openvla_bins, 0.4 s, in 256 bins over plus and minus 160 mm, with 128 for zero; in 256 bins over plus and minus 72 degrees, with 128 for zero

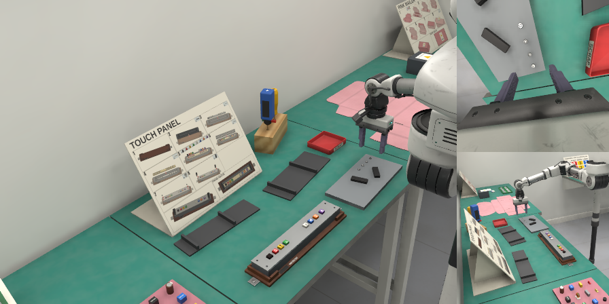R 486 -19 1634, 6 86 51, -72 -31 61, 64. Base. Camera 919, -6 -85 -52

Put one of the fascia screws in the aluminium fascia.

128 129 129 128 127 127 56 128 128 128
